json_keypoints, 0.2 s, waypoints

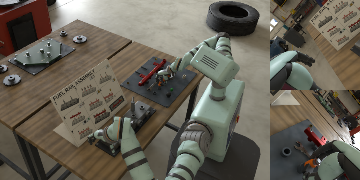R 426 -306 55, 0 0 -100, 100 -9 0, 28, tips 13 18 104, 20 59 105, 5 58 105. L 359 424 273, 0 0 -100, -100 0 0, 81, tips 13 10 103, 18 -89 104, 3 -89 105. Base. Camera -67 970 1170, 35 -67 -66, -87 -49 3
{"right": {"points": [426.3, -306.2, 175.3, 402.4, -304.3, 55.3, 450.0, -308.5, 55.3], "thumb": [13.0, 18.2, 104.3], "index": [20.5, 59.0, 105.2], "middle": [5.0, 58.1, 105.3]}, "left": {"points": [359.4, 424.0, 393.2, 308.9, 423.9, 273.3, 409.5, 423.9, 273.1], "thumb": [12.7, 10.3, 103.3], "index": [17.8, -89.0, 104.3], "middle": [3.4, -89.5, 105.3]}, "base": [0.0, 0.0, 0.000]}

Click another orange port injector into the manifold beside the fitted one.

{"right": {"points": [426.2, -305.6, 185.0, 409.7, -304.3, 65.0, 442.6, -307.1, 65.0], "thumb": [14.2, 34.4, 100.3], "index": [19.1, 51.1, 103.3], "middle": [4.9, 49.4, 102.4]}, "left": {"points": [359.2, 424.3, 393.3, 308.6, 424.1, 273.4, 409.2, 424.0, 273.1]}}
